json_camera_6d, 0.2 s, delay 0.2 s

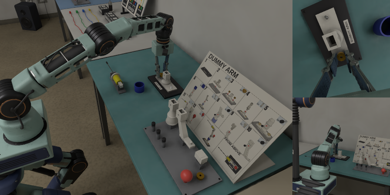R 80 -131 1210, 0 77 64, -94 22 -26, 24. Base. Camera 716, 0 -77 -64
{"arm": {"position": [0.080, -0.131, 1.210], "rotation": [0.336, 0.602, -0.724, -0.942, 0.215, -0.258], "gripper": 0.024}, "base": [0.000, 0.000, 0.000]}

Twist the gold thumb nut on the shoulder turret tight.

{"arm": {"position": [0.080, -0.131, 1.210], "rotation": [-0.531, 0.541, -0.652, -0.847, -0.338, 0.409], "gripper": 0.015}, "base": [0.000, 0.000, 0.000]}
